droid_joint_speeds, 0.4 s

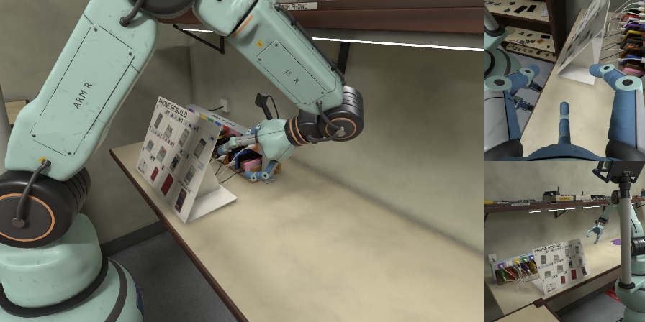R joints 26 24 101 38 97 -28, 361 -19 253, -29 79 -54, 89 2 -45, 87, tips 0 -51 147, 45 26 147, -44 26 146. Torso joints 287. Base. Camera 8 -476 536, 55 70 -46, 79 -62 1

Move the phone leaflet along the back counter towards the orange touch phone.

[0.27, 0.05, -0.07, -0.16, 0.14, -0.17, 0.39, 0.000, 0.000, 0.000, 0.000, 0.000, 0.000, 0.000, 0.000, 0.000, 0.000, 0.000, 0.000, 0.000]
